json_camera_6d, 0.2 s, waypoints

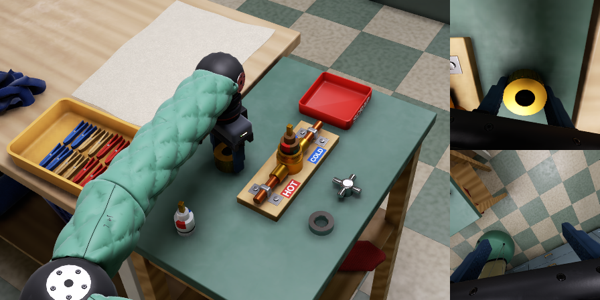R 578 -389 1181, 8 68 73, 80 -48 36, 110. L 7 14 1245, 8 68 73, -64 -53 56, 54. Base. Camera 943, -8 -68 -73
{"right": {"position": [0.578, -0.389, 1.181], "rotation": [-0.600, -0.555, 0.577, 0.797, -0.483, 0.364], "gripper": 0.110}, "left": {"position": [0.007, 0.014, 1.245], "rotation": [-0.767, 0.508, -0.391, -0.637, -0.530, 0.559], "gripper": 0.054}, "base": [0.000, 0.000, 0.000]}

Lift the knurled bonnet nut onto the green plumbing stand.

{"right": {"position": [0.578, -0.388, 1.181], "rotation": [-0.600, -0.555, 0.577, 0.797, -0.482, 0.364], "gripper": 0.110}, "left": {"position": [0.008, 0.016, 1.247], "rotation": [-0.768, 0.508, -0.390, -0.636, -0.532, 0.559], "gripper": 0.044}, "base": [0.000, 0.000, 0.000]}
